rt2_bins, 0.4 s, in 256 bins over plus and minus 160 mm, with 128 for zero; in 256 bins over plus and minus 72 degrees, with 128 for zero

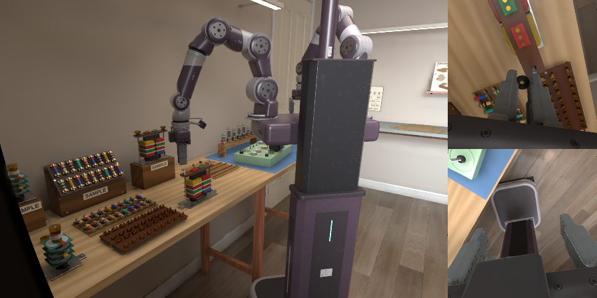R 334 -101 303, 0 0 -100, 0 -100 0, 94. L 15 508 182, 1 0 -100, -98 -19 -1, 17. Base. Camera -1015 508 498, 95 -15 -26, -15 -99 0

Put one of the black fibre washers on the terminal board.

0 128 128 128 128 128 128 0 118 129 120 128 128 130 231 128 128 128
